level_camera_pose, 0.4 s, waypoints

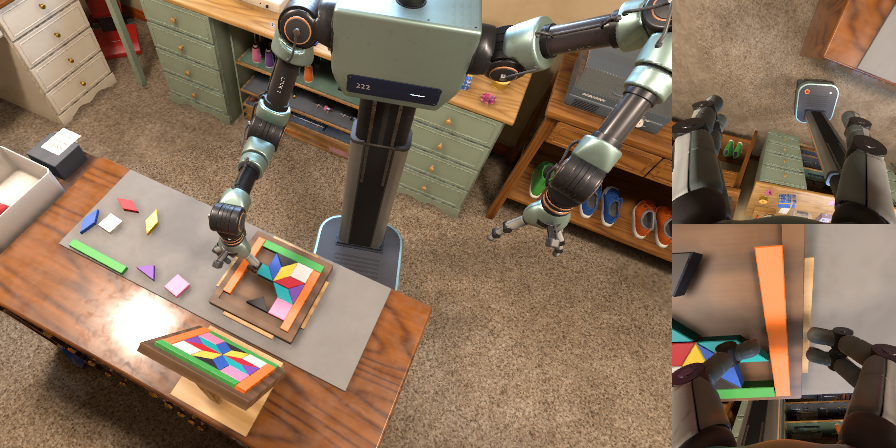R -210 1134 580, 0 100 0, -90 0 44, 46, tips 0 -33 131, 12 30 131, -12 30 131. L 486 858 515, 0 100 0, -98 0 18, 126, tips 0 75 145, 12 -74 147, -12 -74 147. Base. Camera 2084, 5 84 54, 100 -6 0
R447784395500600500410500544046t500500500i500500500m500500500 L621714379500600500402500518126t500500500i500500500m500500500 B500500500

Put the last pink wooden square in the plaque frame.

R412783383500600500419500558048t500500499i500501500m500501500 L621714378500600500402500518126
